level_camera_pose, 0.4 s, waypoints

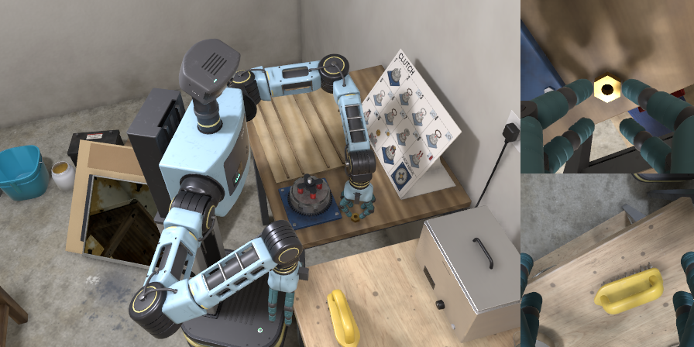R -28 1084 553, 0 100 0, 26 0 97, 112, tips 19 -66 131, 19 66 131, -19 66 131, -19 -66 131. L 191 1284 927, 0 100 0, 97 0 -24, 21, tips 19 19 131, 19 -19 131, -19 -19 131, -19 19 131. Base. Camera 1335, -6 76 65, 100 8 0
R493771388500600500526500597112t500500500i500500500m500500500r500500500 L548821482500600500597500476021t500500500i500500500m500500500r500500500 B500500500

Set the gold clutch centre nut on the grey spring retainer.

L548830482500600500597500476022
